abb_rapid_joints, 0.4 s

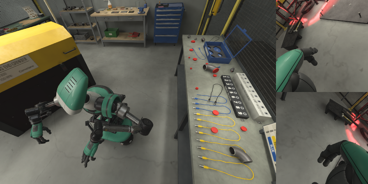R joints 68 63 -10 141 79 -98 36, 459 -196 854, 1 1 -100, 93 38 2, 42, tips 15 18 124, 23 75 125, 6 75 125, -10 40 66, -22 39 59. L joints 74 72 -16 140 84 -90 36, 461 202 858, 2 0 -100, -93 37 -2, 96, tips 15 37 106, 24 -128 112, 4 -103 125, -15 -130 111, -28 -70 109. Torso joints 44. Base. Camera 546 583 1647, -62 -22 -75, -26 96 -7
T_ROB_R: MoveAbsJ [68.3,63.0,-9.7,140.7,79.4,-98.2,35.7], vmax, fine, tool0;
T_ROB_R: g_MoveTo 41.8;
T_ROB_R: Set_thumb [14.8,18.3,124.4];
T_ROB_R: Set_index [23.5,74.8,125.0];
T_ROB_R: Set_middle [6.1,75.3,125.4];
T_ROB_R: Set_ring [-9.5,40.3,66.1];
T_ROB_R: Set_little [-21.7,38.5,59.3];
T_ROB_L: MoveAbsJ [74.1,72.5,-16.5,140.3,83.9,-90.3,36.4], vmax, fine, tool0;
T_ROB_L: g_MoveTo 96.0;
T_ROB_L: Set_thumb [14.7,36.7,106.3];
T_ROB_L: Set_index [23.6,-128.0,112.3];
T_ROB_L: Set_middle [4.1,-103.0,124.9];
T_ROB_L: Set_ring [-14.9,-129.6,111.0];
T_ROB_L: Set_little [-27.5,-70.0,109.5];
Set_torso [44.2];
Set_base [0.0,0.0,0.0];

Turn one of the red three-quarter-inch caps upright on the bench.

T_ROB_R: MoveAbsJ [63.5,62.9,-13.7,138.1,76.0,-95.0,33.7], vmax, fine, tool0;
T_ROB_L: MoveAbsJ [69.8,69.9,-20.7,137.6,79.3,-89.7,34.7], vmax, fine, tool0;
T_ROB_L: Set_thumb [14.6,36.7,106.3];
T_ROB_L: Set_index [23.7,-129.2,110.8];
T_ROB_L: Set_middle [4.1,-102.9,124.9];
T_ROB_L: Set_ring [-14.9,-129.7,110.9];
T_ROB_L: Set_little [-27.8,-70.2,109.7];
Set_torso [86.5];
